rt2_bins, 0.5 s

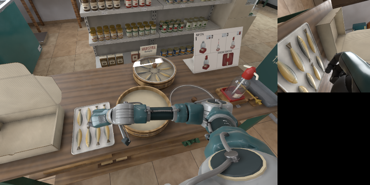R 493 -39 912, 58 -14 -80, 21 98 -2, 30, tips 16 14 111, 16 74 108, 6 44 74, -10 40 66, -21 39 60. Base. Camera 121 -40 1499, 58 -30 -76, -47 -88 0

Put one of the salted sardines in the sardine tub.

0 127 128 113 128 128 128 191 129 130 128 129 126 128 128 128 129 127 128 128 128 128 128 128 128 128
